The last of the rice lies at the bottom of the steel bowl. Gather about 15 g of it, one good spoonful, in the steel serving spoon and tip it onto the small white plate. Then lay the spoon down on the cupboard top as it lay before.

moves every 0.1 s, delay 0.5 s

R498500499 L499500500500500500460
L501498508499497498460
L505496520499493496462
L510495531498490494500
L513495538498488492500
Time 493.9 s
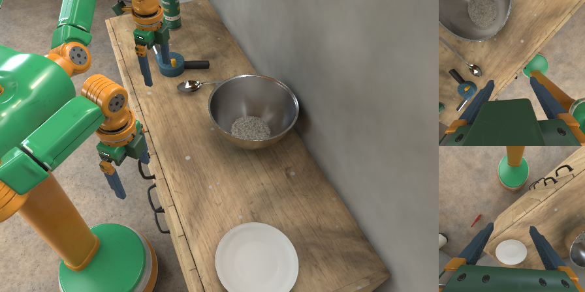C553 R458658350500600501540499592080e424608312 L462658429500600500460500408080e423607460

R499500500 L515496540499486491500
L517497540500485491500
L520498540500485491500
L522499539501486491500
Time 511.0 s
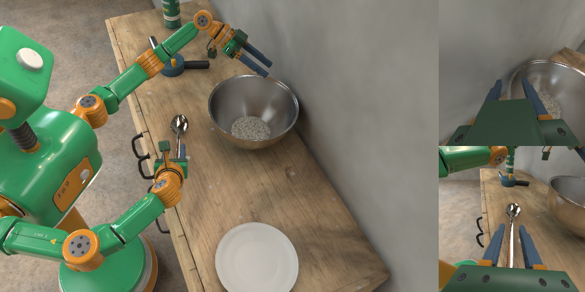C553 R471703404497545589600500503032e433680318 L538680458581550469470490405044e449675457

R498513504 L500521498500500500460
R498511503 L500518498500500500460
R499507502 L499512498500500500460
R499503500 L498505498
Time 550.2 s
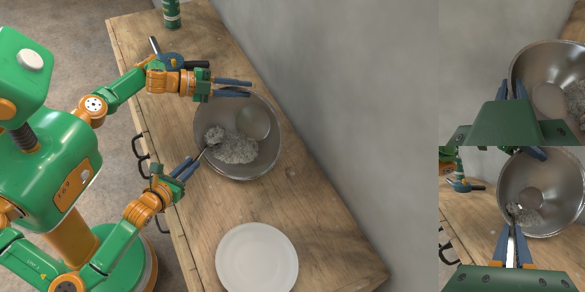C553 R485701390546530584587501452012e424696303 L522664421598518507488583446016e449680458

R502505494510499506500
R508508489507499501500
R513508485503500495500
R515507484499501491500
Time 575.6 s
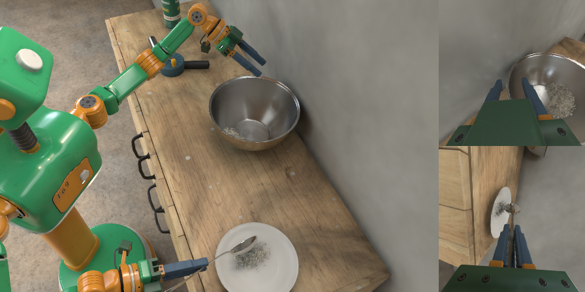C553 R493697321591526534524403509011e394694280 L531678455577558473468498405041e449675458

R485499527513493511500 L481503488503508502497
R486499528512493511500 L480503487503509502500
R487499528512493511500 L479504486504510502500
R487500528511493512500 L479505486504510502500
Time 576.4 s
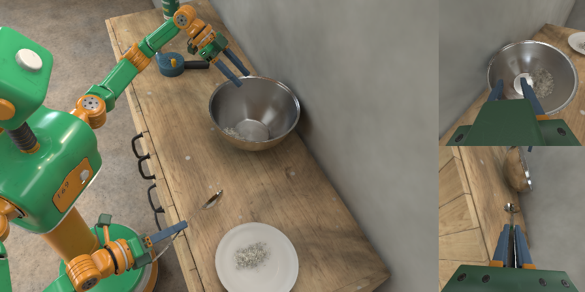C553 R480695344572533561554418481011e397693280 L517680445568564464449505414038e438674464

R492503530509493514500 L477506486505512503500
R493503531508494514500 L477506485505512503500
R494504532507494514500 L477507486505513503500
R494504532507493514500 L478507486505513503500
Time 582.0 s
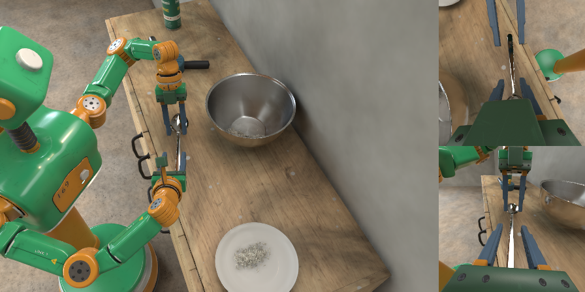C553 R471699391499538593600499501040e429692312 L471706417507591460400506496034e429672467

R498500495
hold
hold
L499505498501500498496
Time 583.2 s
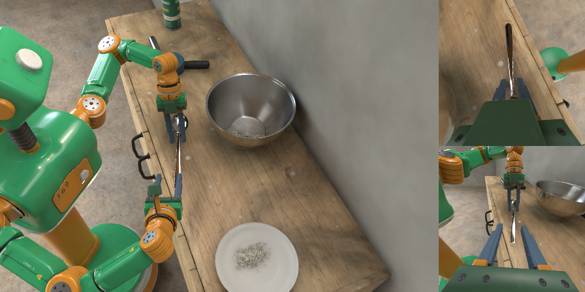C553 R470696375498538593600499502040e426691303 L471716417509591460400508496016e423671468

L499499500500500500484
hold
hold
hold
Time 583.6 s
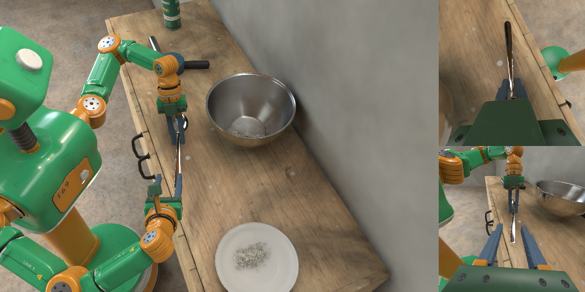C553 R470696375498538593600499502040e426691303 L471717417509591460400508496016e423671468

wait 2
L496494512500498499500
L493488525500496499500
L489485536500494500500
L487486542501492501500
L486488545501489501500
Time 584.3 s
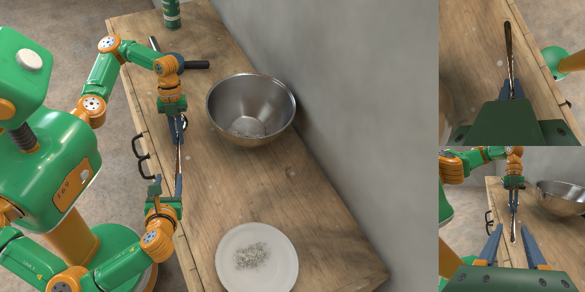C553 R470696375498537593600499502040e426691303 L471717417509591460400508496008e423671468

L485490545501487500500
L485492543501484500500
L487493540501482501500
L490495535501481501500
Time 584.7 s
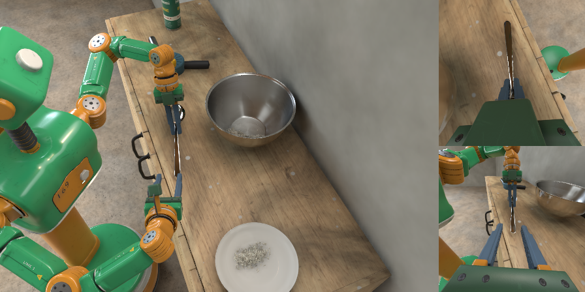C553 R470696375498537593600499502040e426691303 L468712429513591460401509489008e411669468

L493497531501481501500
L496498526501481501500e492504498
L499498523501480500500e496508500
L502499519501480500500e497506500
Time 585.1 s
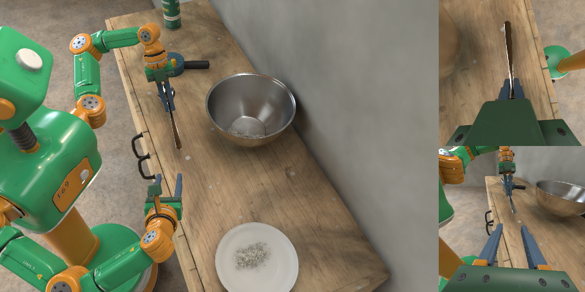C553 R470696375498537593600499502040e426691303 L462708447521590463406509468008e400669466

L504500517501481500500e498505500
L507501515501481500500e500507501
L509502514500481500500
L511502513500481500500
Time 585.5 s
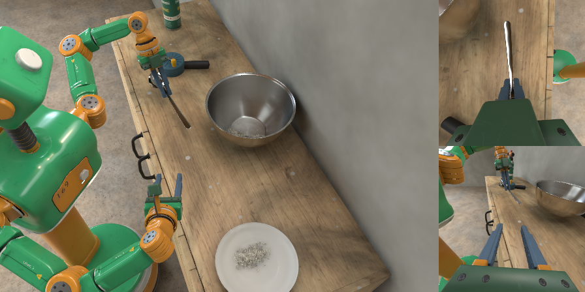C553 R470696375498537593600499502040e426691303 L460707460530591470418508444008e396670464

L512502511500481499500e507504503
L514503510501481499500e509507504
L516503510500481499500e509501503
L518504509500481499500
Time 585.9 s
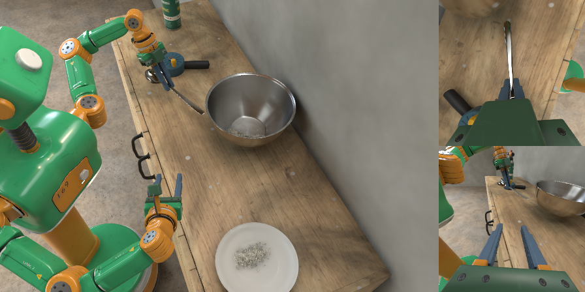C553 R470696375498537593600499502040e426691303 L462707467537591481438508422008e396672465

L519504508500481500500
L521504508500481500500
L522505508500481499500
L524506508501482499500
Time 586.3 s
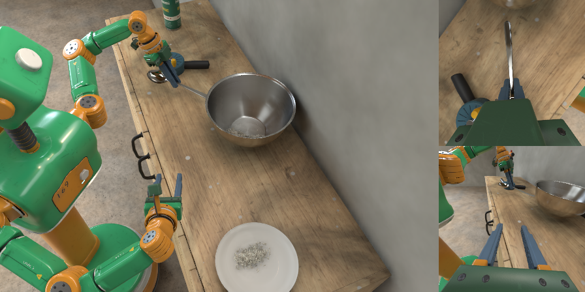C553 R470696375498538593600499502040e426691303 L468709472540591492462508408008e399673466

L525506508501482499500
L526507507500482499500
L524507506500484499500
L518507504500488499500
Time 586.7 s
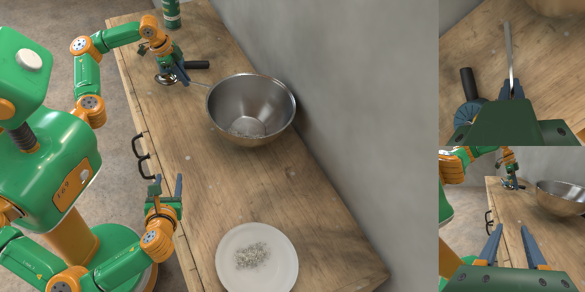C553 R470696375498538593600499502040e426691303 L477711476541591503490508401008e406670467

L511506502500492499500
hold
L500500500
hold
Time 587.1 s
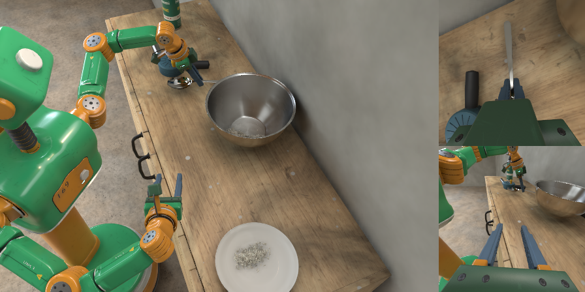C553 R470696375498538593600499502040e426691303 L489714480538591514517508402008e417669468

hold
L499500499501500500510
L498501499500500500524
L498500500500500500500
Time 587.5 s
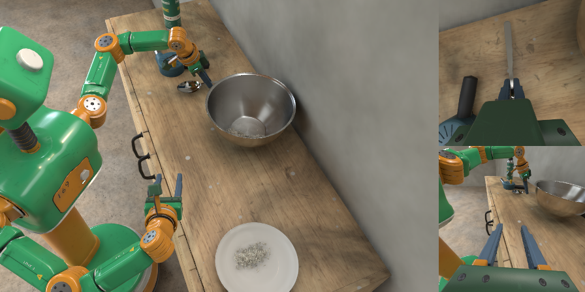C553 R470696375498538593600499502040e426691303 L493717481537591518526508404008e420670468

L499497500
L498486498
L495473497
L491465495
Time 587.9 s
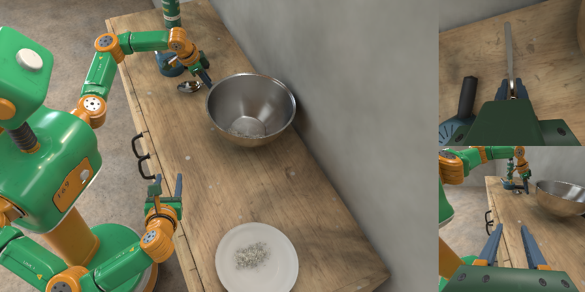C553 R470696375498537593600499502040e426691303 L493717481537591518526508404032e420670468

L488463493
L484465490
L480469487
L478476487
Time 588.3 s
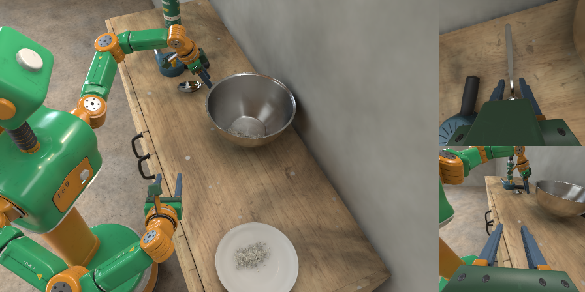C553 R470696375498537593600499502040e426691303 L492711481537591518526508404032e421669468

L480484488
L487492492
hold
L498499499
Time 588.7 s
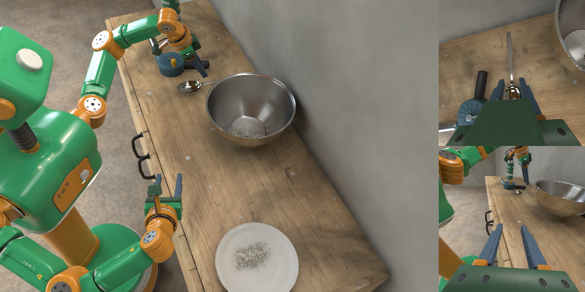C553 R470696375498537593600499502040e426691303 L486696477538591519526509404032e419666467

hold
hold
hold
hold
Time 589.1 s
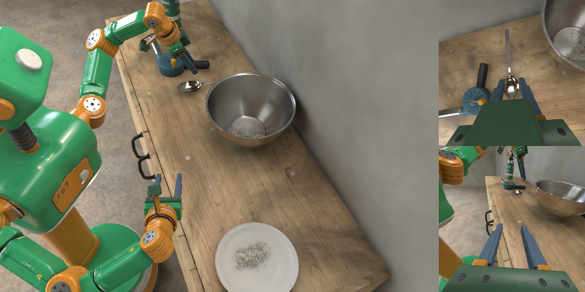C553 R470696375498537593600499502040e426691303 L481692474538591519526509404032e416665467

hold
hold
hold
hold
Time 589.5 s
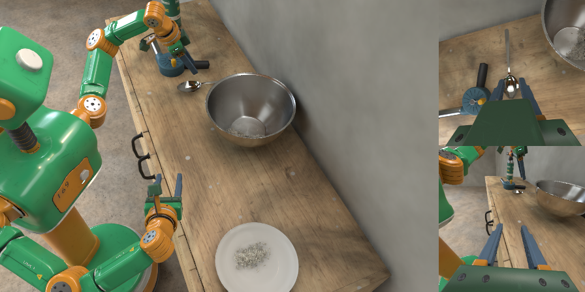C553 R470696375498537593600499502040e426691303 L481692473537591518526509404032e416665467

hold
hold
hold
hold
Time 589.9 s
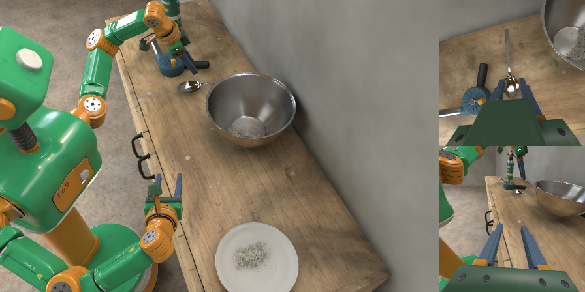C553 R470696375498537593600499502040e426691303 L481692474537591518526509404032e416665467

hold
hold
hold
hold
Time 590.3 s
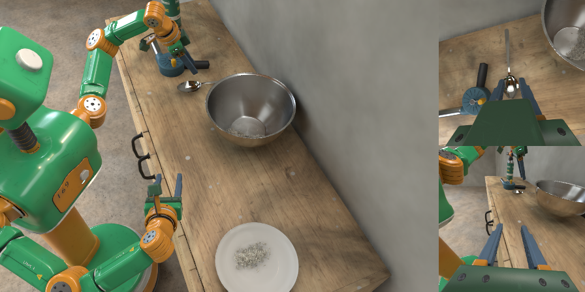C553 R470696375498537593600499502040e426691303 L481692473537591518526509404032e416665467

hold
hold
hold
hold
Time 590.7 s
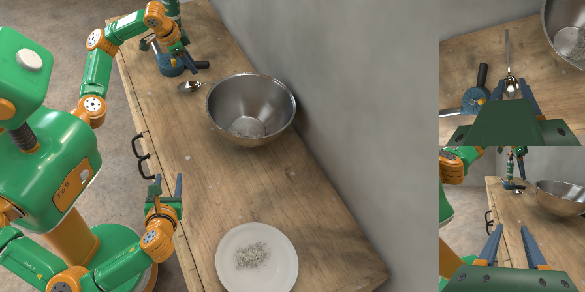C553 R470696375498537593600499502040e426691303 L481692473537591518526509404032e416665467

hold
hold
hold
hold
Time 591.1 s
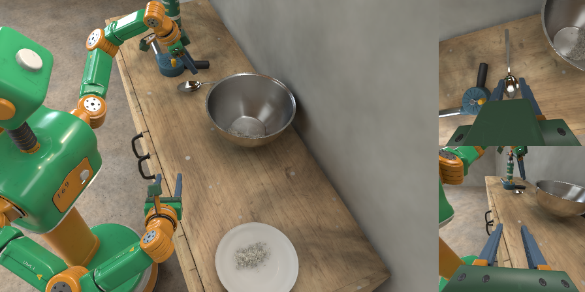C553 R470696375498537593600499502040e426691303 L481692473537591518526509404032e416665467

hold
hold
hold
hold
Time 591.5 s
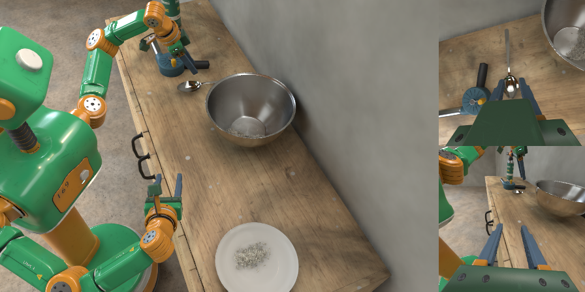C553 R470696375498537593600499502040e426691303 L481692473537591518526509404032e416665467

done
